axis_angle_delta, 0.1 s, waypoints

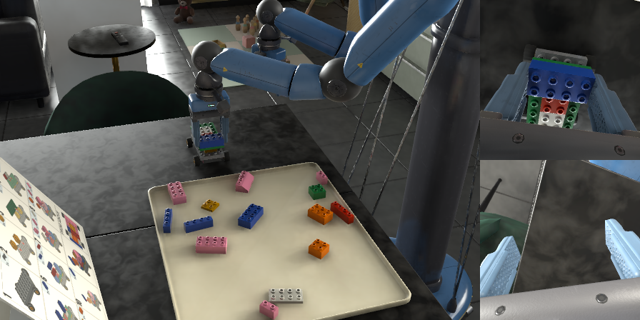R 283 -328 839, 1 -1 -100, -50 87 -1, 94. L 510 -89 825, 0 -1 -100, 100 1 0, 62. Base. Camera 747 1131 1542, -21 -82 -53, -97 26 -1

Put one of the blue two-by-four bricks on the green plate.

right position: 0.0 0.0 0.0
left position: 0.0 0.0 0.0; rotation: 0.26 0.01 -0.97 0.9; gripper: 7.2
base: 0.0 0.0 0.0
